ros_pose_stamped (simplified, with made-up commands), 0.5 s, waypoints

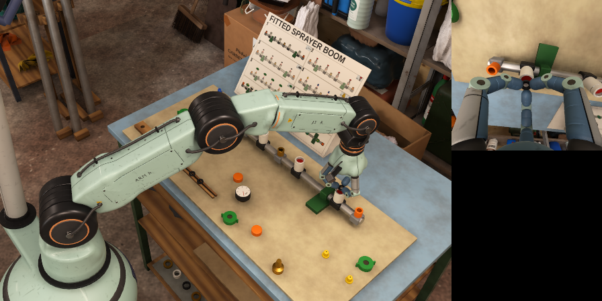R 599 -271 97, 0 -1 -100, 34 94 0, 13, tips 0 -16 132, 13 6 132, -12 6 132. Base. Camera -193 -727 1104, 46 54 -71, 76 -65 0
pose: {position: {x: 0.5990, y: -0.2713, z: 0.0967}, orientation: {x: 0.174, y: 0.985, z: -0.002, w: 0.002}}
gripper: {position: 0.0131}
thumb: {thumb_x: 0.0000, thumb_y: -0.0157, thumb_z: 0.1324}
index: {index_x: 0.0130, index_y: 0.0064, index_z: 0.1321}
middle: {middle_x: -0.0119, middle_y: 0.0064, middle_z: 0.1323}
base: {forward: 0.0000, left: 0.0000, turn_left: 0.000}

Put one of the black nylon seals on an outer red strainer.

pose: {position: {x: 0.5998, y: -0.2704, z: 0.0881}, orientation: {x: 0.174, y: 0.985, z: -0.002, w: 0.002}}
gripper: {position: 0.0095}
thumb: {thumb_x: 0.0000, thumb_y: -0.0142, thumb_z: 0.1320}
index: {index_x: 0.0115, index_y: 0.0059, index_z: 0.1316}
middle: {middle_x: -0.0109, middle_y: 0.0059, middle_z: 0.1318}
